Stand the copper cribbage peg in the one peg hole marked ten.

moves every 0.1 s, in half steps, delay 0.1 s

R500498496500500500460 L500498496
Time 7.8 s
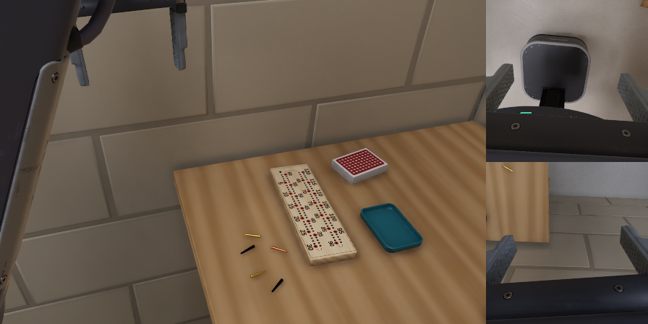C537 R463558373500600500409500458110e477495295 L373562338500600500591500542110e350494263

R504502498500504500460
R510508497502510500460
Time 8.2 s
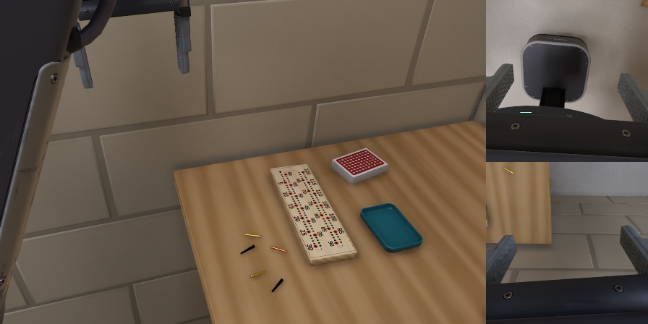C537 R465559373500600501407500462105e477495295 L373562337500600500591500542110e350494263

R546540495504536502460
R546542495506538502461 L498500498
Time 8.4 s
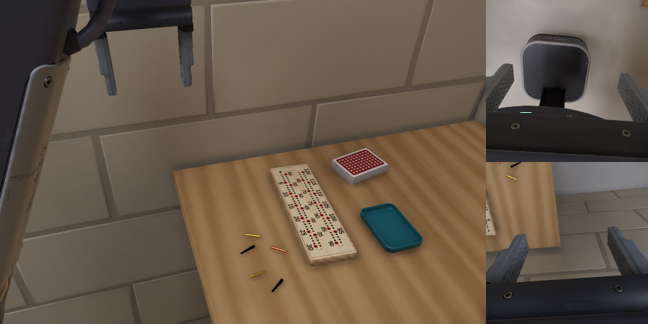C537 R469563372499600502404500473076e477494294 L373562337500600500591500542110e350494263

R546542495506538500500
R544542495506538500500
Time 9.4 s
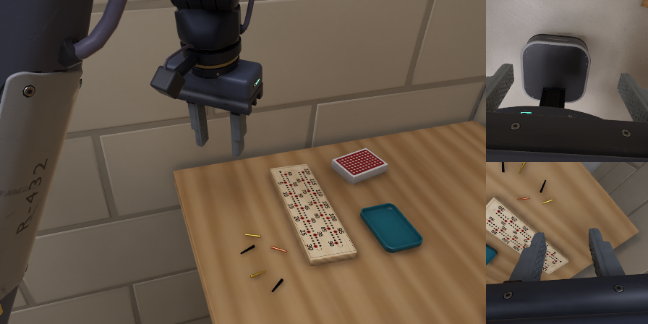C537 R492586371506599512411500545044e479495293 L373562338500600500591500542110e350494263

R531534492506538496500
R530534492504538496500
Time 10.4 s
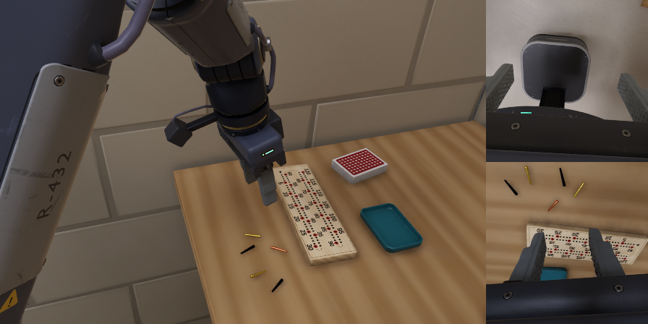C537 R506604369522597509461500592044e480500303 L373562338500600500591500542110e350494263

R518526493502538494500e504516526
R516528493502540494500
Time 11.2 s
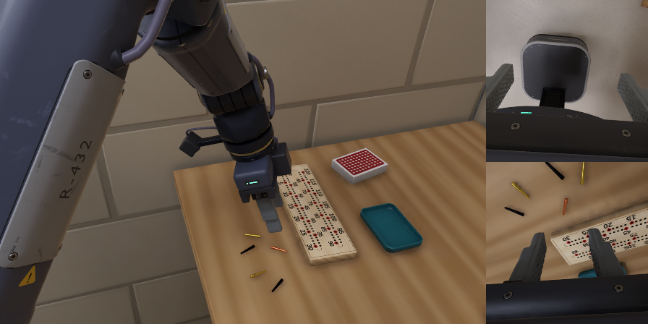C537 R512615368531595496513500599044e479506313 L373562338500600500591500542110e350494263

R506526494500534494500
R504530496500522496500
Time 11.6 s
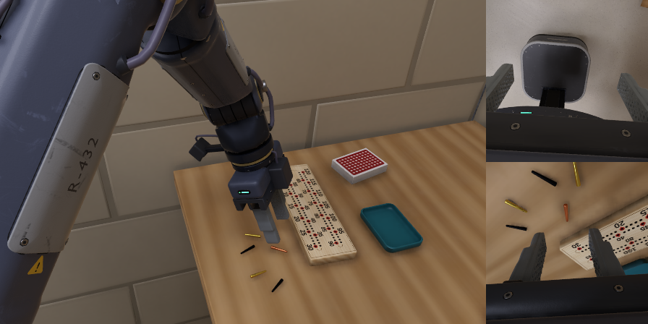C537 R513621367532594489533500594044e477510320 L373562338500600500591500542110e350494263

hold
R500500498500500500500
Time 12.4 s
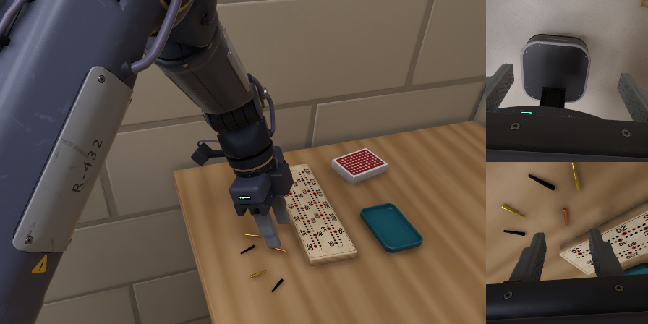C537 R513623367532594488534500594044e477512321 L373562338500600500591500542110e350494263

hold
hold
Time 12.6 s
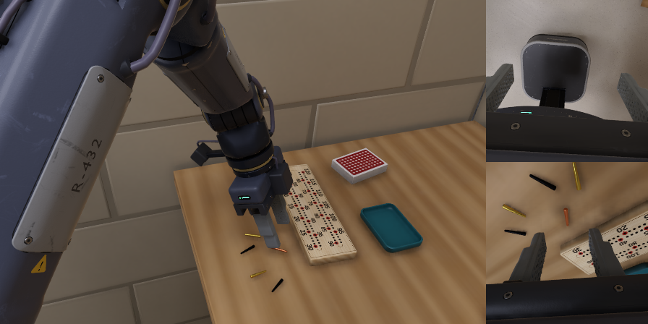C537 R513623367532594488534500594044e477512321 L373562338500600500591500542110e350494263

R498498498500500500474
R498504498
R498514500
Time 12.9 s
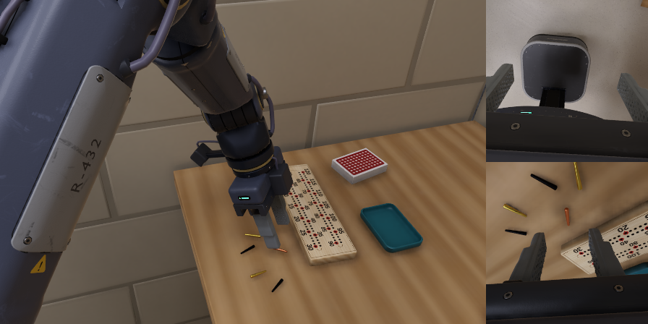C537 R513623367532594488534500594044e477512321 L373562338500600500591500542110e350494263

R498524500
R498526500500498500500
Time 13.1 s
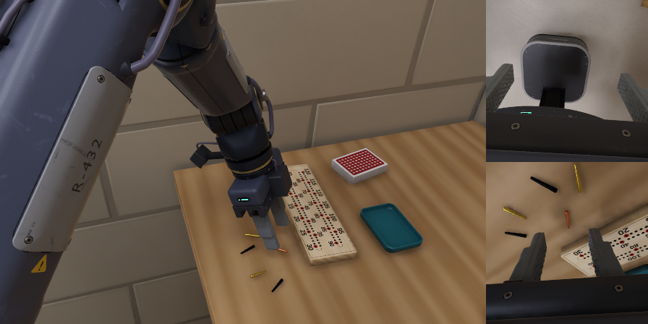C537 R513624367532594488534500594038e477512322 L373562338500600500591500542110e350494263

R500524500
R500518498
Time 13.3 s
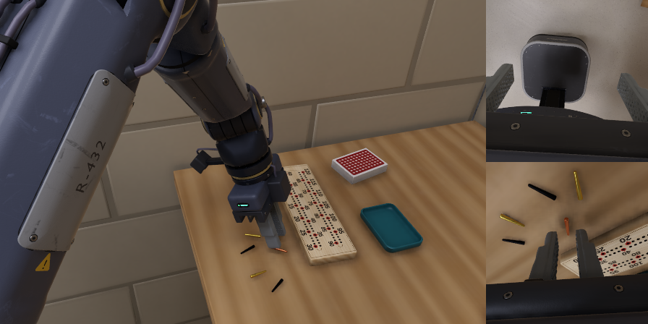C537 R513627367532594488533500594018e477514324 L373562338500600500591500542110e350494263

R500510498502500500500
R498506498
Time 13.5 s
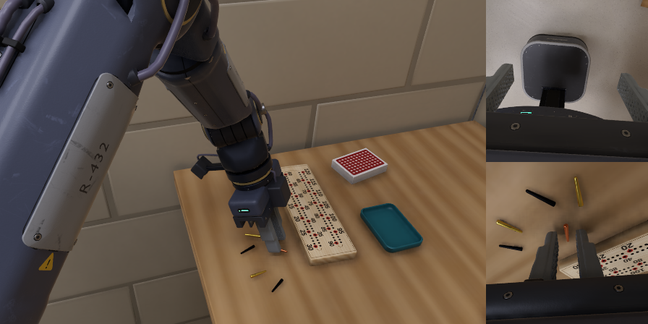C537 R513630367532594488533501594018e477515325 L373562338500600500591500542110e350494263

hold
R498502498
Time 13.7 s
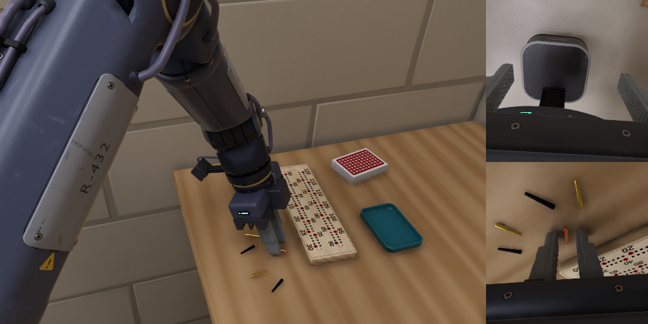C537 R513631367532594489533500594018e477516325 L373562338500600500591500542110e350494263

R498502498
R500504498
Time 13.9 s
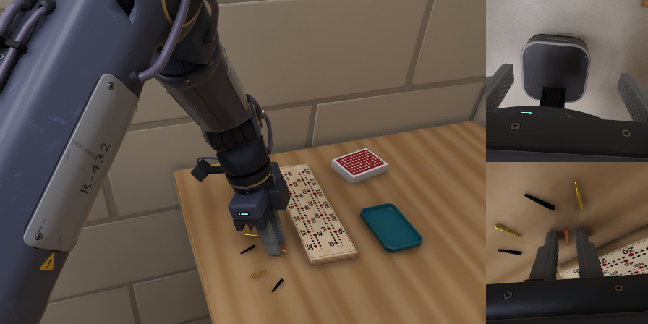C537 R513631367532594489533500594018e477516325 L373562338500600500591500542110e350494263

hold
hold
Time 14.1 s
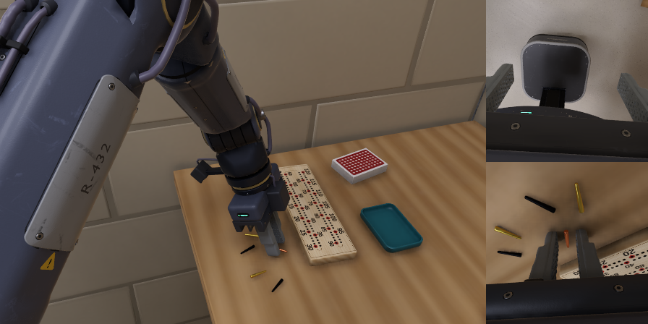C537 R513632367532594489533500594018e477516326 L373562338500600500591500542110e350494263

R500498496500500500482
hold
hold
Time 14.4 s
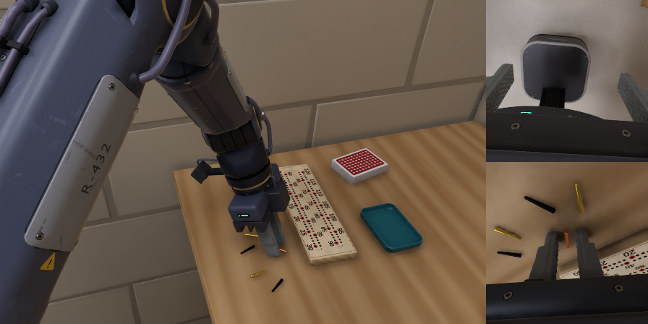C537 R513632367532594489533500594019e477516326 L373562338500600500591500542110e350494263

hold
R498498498
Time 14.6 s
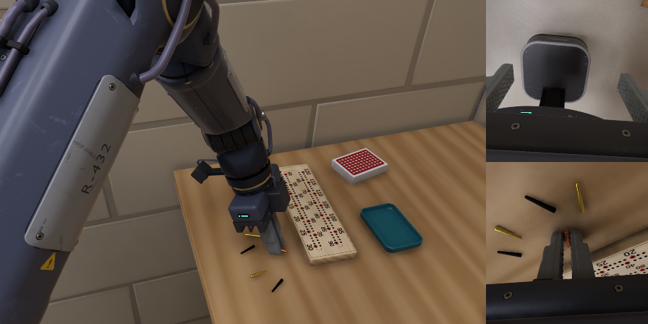C537 R513632367532594489533500594004e477516326 L373562338500600500591500542110e350494263

hold
hold
hold
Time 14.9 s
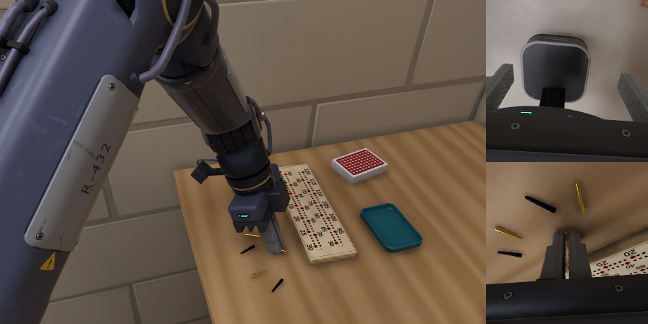C537 R513632367532594489533500594004e477516326 L373562338500600500591500542110e350494263

R500490500502504504500
R500480502503510508500
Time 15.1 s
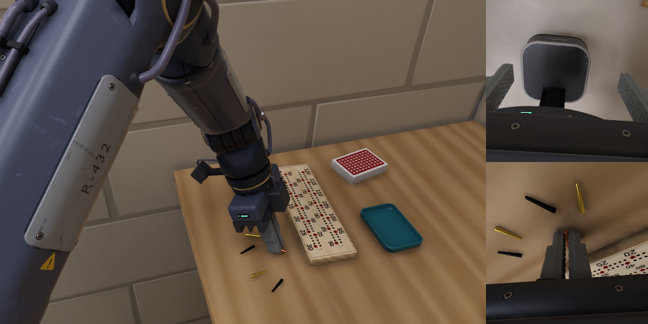C537 R513632367532594489533500594004e477516326 L373562338500600500591500542110e350494263

R502474506505518512500
R503474510507526516500
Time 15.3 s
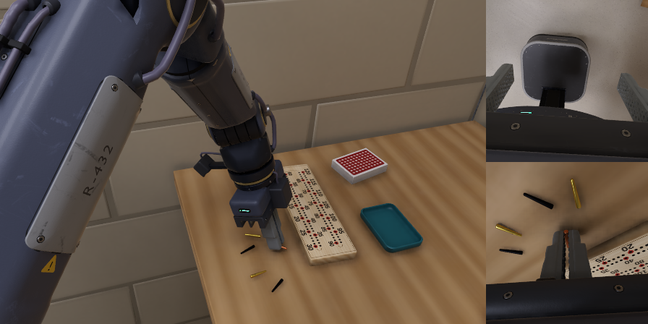C537 R513629368528595488537500593004e478516324 L373562338500600500591500542110e350494263

R503476514511530519500
R505476514513530519500
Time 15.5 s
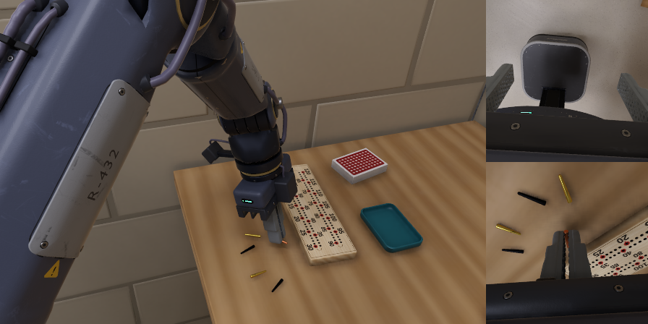C537 R513627369521597489547500589004e480515323 L373562338500600500591500542110e350494263

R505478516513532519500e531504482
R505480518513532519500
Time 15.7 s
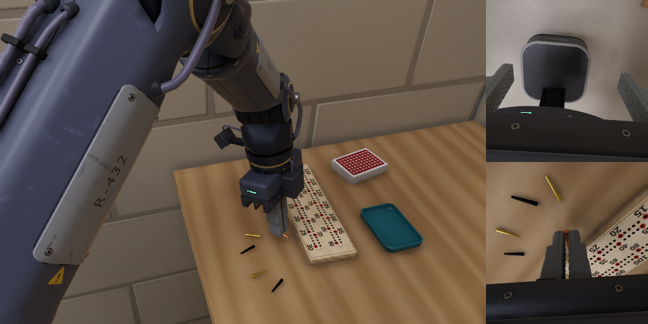C537 R514625371514599491556500583004e483515321 L373562338500600500591500542110e350494263

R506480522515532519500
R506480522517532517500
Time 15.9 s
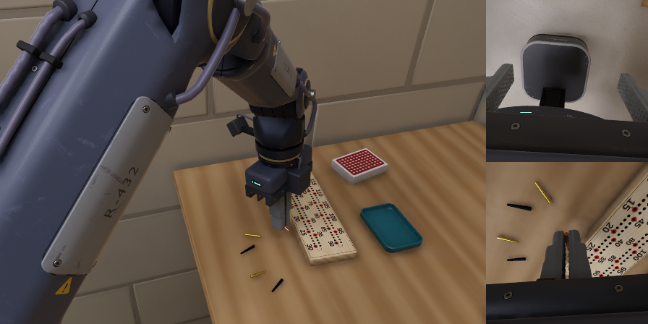C537 R514623373506600495565500576004e486516319 L373562338500600500591500542110e350494263

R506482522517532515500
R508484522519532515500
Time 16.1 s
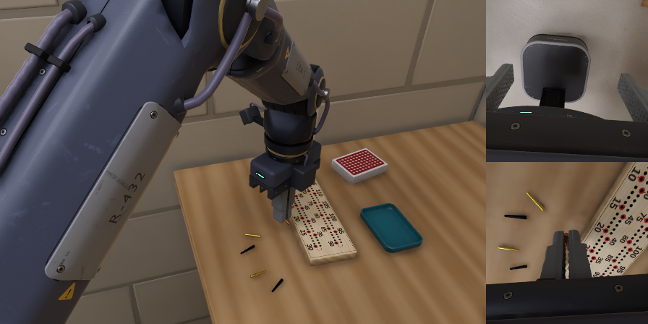C537 R515621376498600502576500565004e489516317 L373562338500600500591500542110e350494263

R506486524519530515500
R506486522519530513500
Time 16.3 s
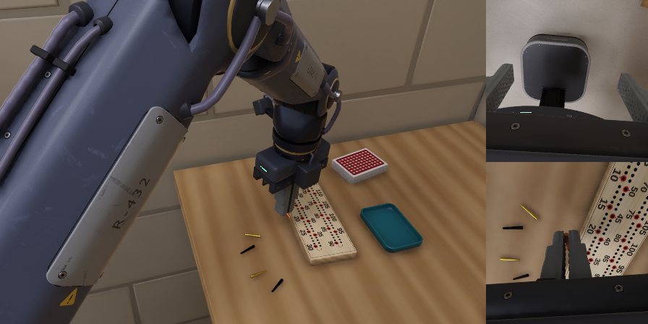C537 R516620378495600507581500559004e490516317 L373562338500600500591500542110e350494263

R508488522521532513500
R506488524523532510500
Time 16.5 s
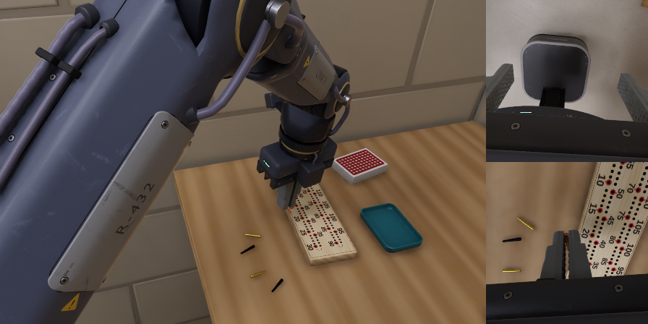C537 R516618381491599515587500550004e491516316 L373562338500600500591500542110e350494263

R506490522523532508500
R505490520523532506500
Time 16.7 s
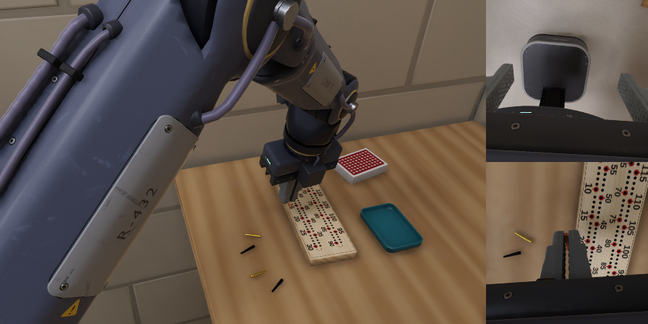C537 R517618383490597524592500539004e492515314 L373562338500600500591500542110e350494263

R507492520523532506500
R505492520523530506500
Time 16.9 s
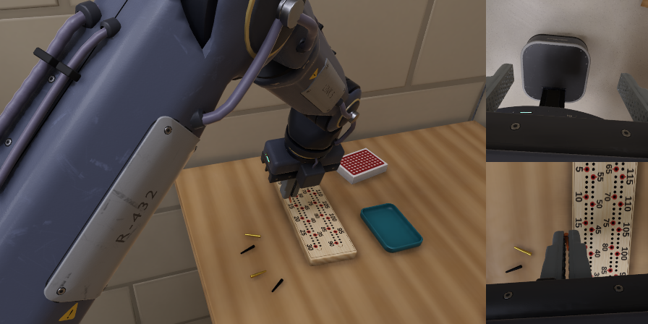C537 R518617386491594532596500528004e493514312 L373562338500600500591500542110e350494263

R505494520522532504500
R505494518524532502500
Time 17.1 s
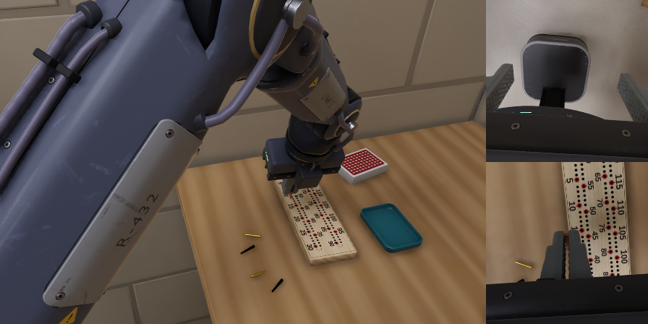C537 R519616388493591541599500517004e493514311 L373562338500600500591500542110e350494263

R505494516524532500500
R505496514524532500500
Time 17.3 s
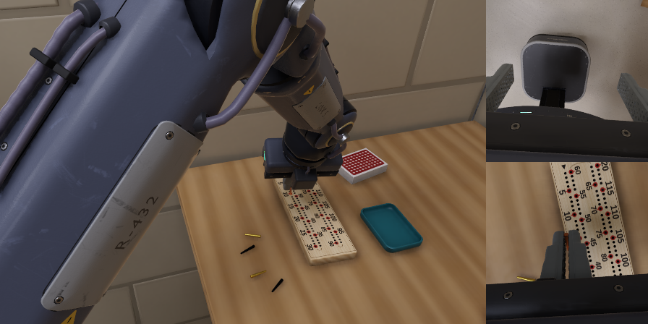C537 R519616390497587549600500506004e494513310 L373562338500600500591500542110e350494263

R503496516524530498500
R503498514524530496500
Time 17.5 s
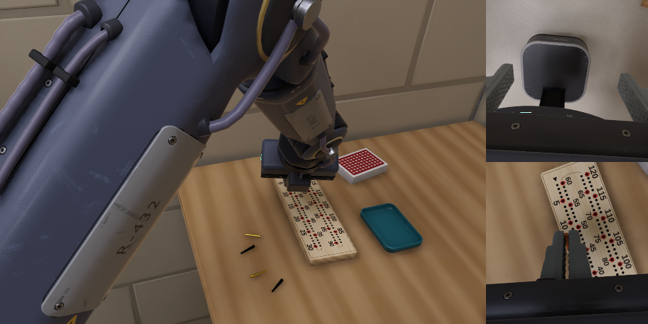C537 R520616392503583556600500494004e494512308 L373562338500600500591500542110e350494263

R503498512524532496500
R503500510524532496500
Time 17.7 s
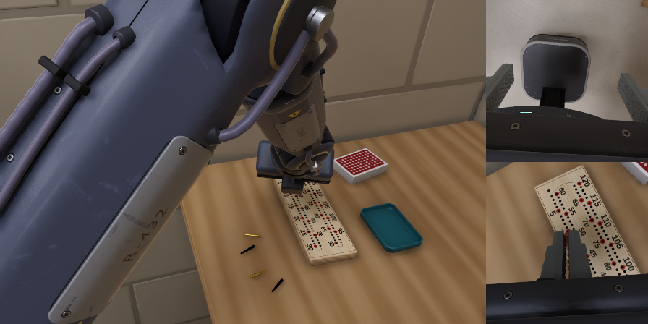C537 R520616393511578562599500483004e496513307 L373562338500600500591500542110e350494263

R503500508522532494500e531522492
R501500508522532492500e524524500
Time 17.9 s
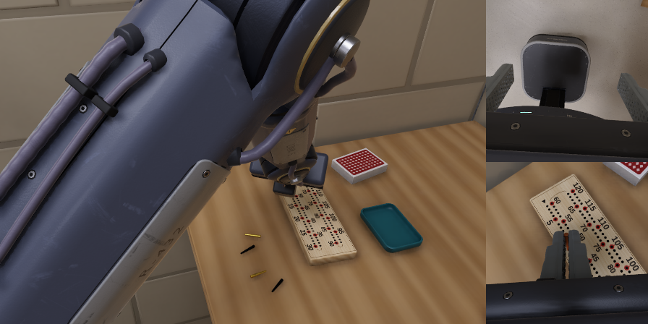C537 R520616395519573566596500472004e499514305 L373562338500600500591500542110e350494263

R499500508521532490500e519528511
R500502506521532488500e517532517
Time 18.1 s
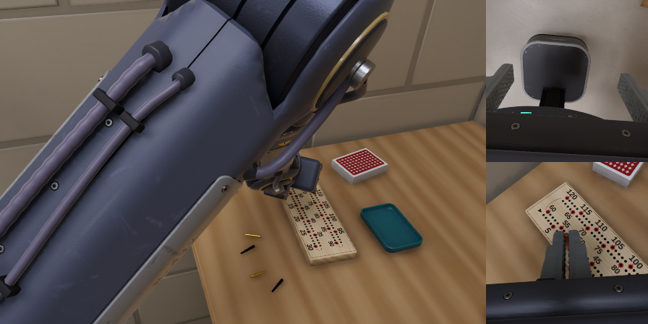C537 R520617396531565569591500458004e503518305 L373563338500600500591500542110e350494263

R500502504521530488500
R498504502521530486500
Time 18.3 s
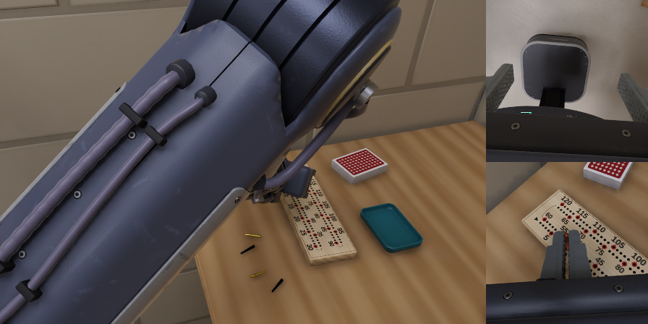C537 R521617396539560569587500451004e504520306 L373562338500600500591500542110e350494263

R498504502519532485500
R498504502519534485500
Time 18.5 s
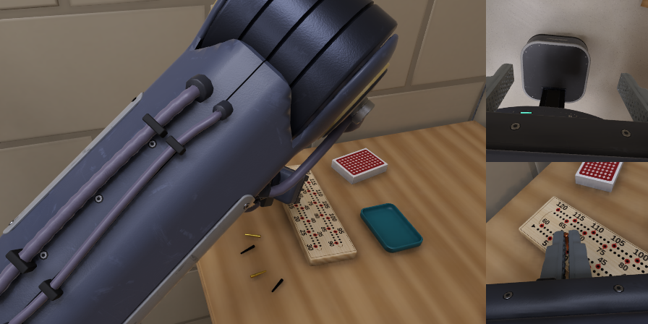C537 R521618397549553569581500442004e505523309 L373562338500600500591500542110e350494263

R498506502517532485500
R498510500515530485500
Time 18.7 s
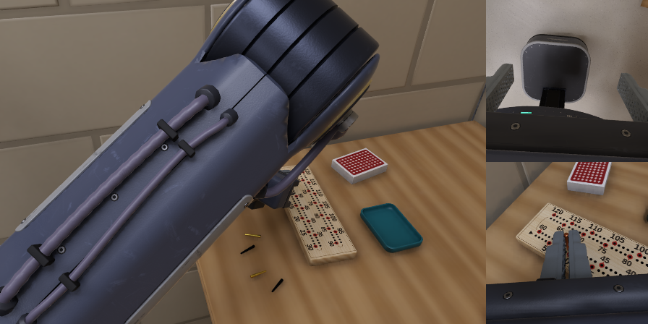C537 R520618397560546565574500432004e504528314 L373562338500600500591500542110e350494263

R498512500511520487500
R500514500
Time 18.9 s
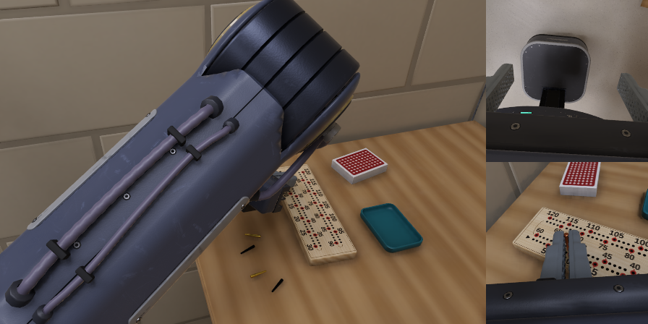C537 R520620398569539561566500425004e503535321 L373562338500600500591500542110e350494263

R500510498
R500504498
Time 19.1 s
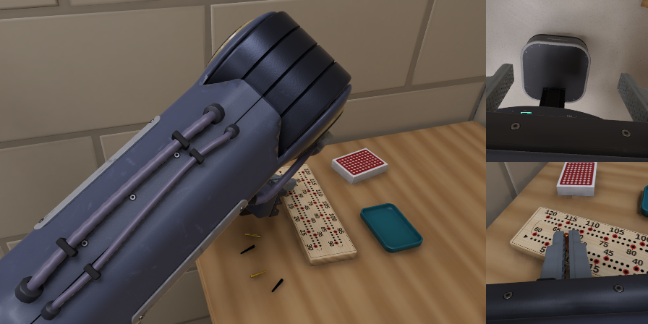C537 R520622398570538560565500424004e503536321 L373562338500600500591500542110e350494263

hold
hold
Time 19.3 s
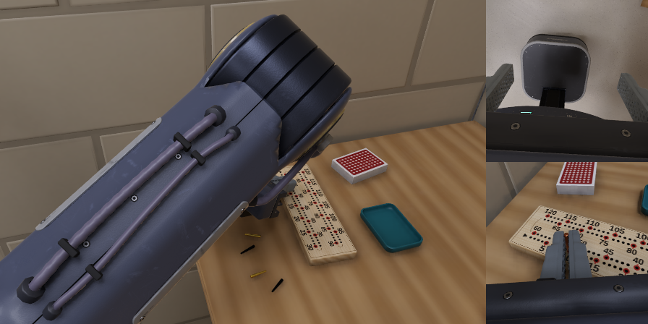C537 R520622398570538561565500424004e503537322 L373562338500600500591500542110e350494263

hold
R500498498
R502500500
R504500500
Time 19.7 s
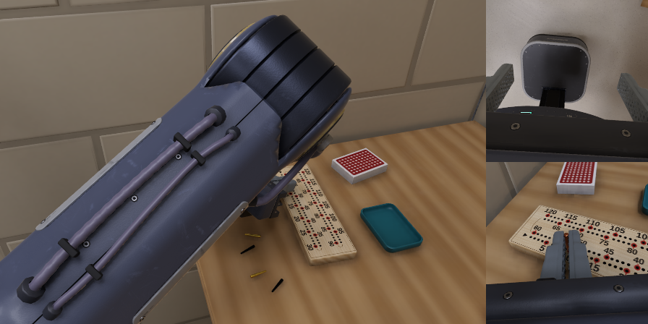C537 R520622398570538561566500424004e503537322 L373562338500600500591500542110e350494263

R504502500
R504502498
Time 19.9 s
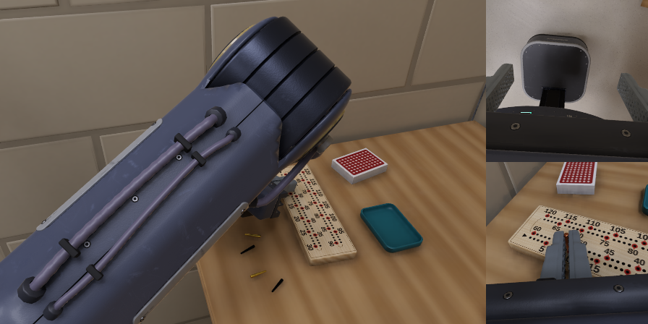C537 R521623398570538561566500424004e503538322 L373562338500600500591500542110e350494263

R502504498
R500504498
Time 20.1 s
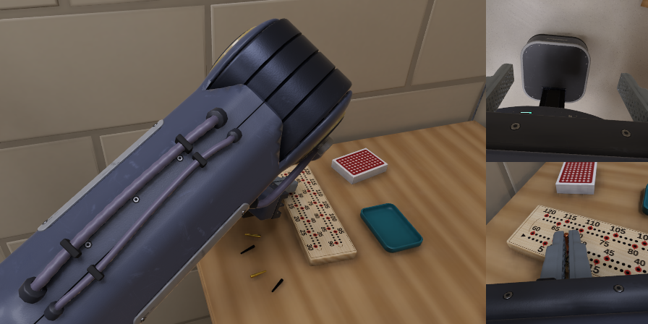C537 R521623398570538561566500424004e504538322 L373562338500600500591500542110e350494263

R498504498
R500504498
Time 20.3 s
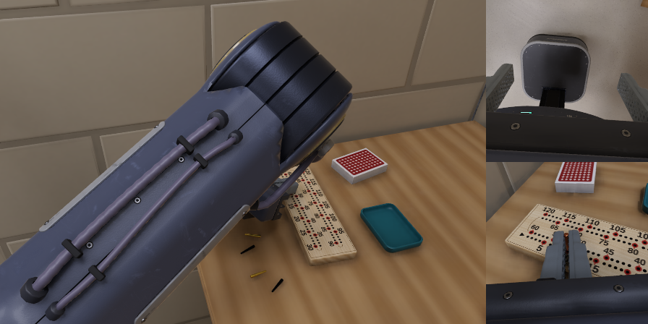C537 R521624398570538561566500424004e504539322 L373562338500600500591500542110e350494263

R500504498
R500506498
